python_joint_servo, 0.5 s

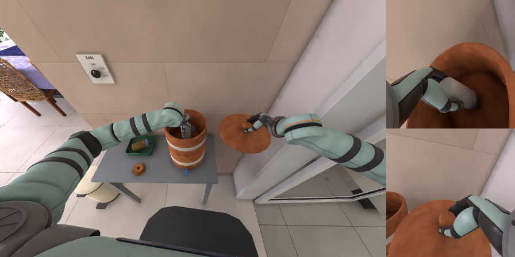R joints 42 66 -41 131 62 -79 125, 458 -161 372, 18 54 -82, 95 -32 0, 27, tips 13 19 105, 17 60 105, 3 57 106. L joints 52 39 -54 103 60 -92 85, 509 100 266, -1 0 -100, -99 15 1, 42, tips 13 -13 105, 18 -68 105, 3 -67 105. Torso joints 350. Base. Head 7 47. Camera 91 10 758, 65 8 -76, 12 -99 0
right.servo_j([0.730, 1.146, -0.715, 2.286, 1.075, -1.377, 2.183])
right.gripper.move(0.027)
right.move_thumb(0.013, 0.019, 0.105)
right.move_index(0.017, 0.060, 0.105)
right.move_middle(0.003, 0.057, 0.106)
left.servo_j([0.908, 0.684, -0.940, 1.806, 1.052, -1.609, 1.487])
left.gripper.move(0.042)
left.move_thumb(0.013, -0.013, 0.105)
left.move_index(0.018, -0.068, 0.105)
left.move_middle(0.003, -0.067, 0.105)
torso.move(0.350)
base.move(0.000, 0.000, 0.000)
head.move(0.122, 0.821)

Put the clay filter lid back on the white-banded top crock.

right.servo_j([0.733, 1.151, -0.712, 2.291, 1.083, -1.381, 2.187])
right.gripper.move(0.013)
right.move_thumb(0.016, 0.042, 0.098)
right.move_index(0.017, 0.047, 0.102)
right.move_middle(0.004, 0.048, 0.102)
left.servo_j([0.971, 0.760, -0.923, 1.512, 1.803, -1.204, -0.160])
left.gripper.move(0.027)
left.move_thumb(0.014, -0.041, 0.097)
left.move_index(0.017, -0.048, 0.101)
left.move_middle(0.004, -0.056, 0.102)
